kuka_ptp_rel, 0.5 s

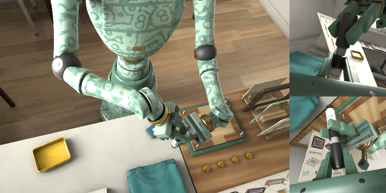R joints 68 10 -64 75 -129 67 146, 569 92 233, 25 66 -71, -93 36 1, 24. L joints 30 8 -8 65 123 -78 112, 569 76 172, 35 -94 0, -94 -35 1, 24. Torso joints 376. Base. Camera 817 -126 945, -49 13 -86, 15 99 7

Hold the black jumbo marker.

R: PTP_REL {A1 3.46, A2 0.39, A3 0.66, A4 1.87, A5 0.33, A6 3.56, A7 1.38}
R: GRIP(0.0)
L: GRIP(0.0)
